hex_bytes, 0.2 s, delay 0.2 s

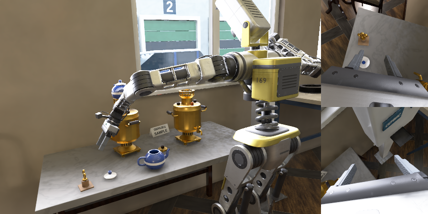R 695 103 1505, 3 83 56, 100 1 -5, 110. L -318 404 999, -51 83 -24, -42 0 91, 60. Base. Camera 565, -1 22 98, 100 6 0

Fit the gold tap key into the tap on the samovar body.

80080080080080080000085972F9198507E4787736800800800
